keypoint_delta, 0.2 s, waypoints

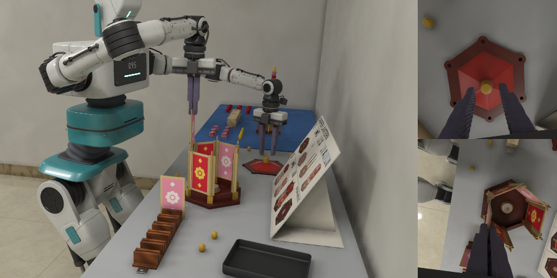R -42 268 1231, 0 100 0, 99 0 -12, 2. L 251 486 1509, 0 100 0, 80 0 -60, 40. Base. Camera 559, 1 28 96, 100 -3 0

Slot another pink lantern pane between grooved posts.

R500507500504500499496500501 L500500500500499500500499500 B500500500
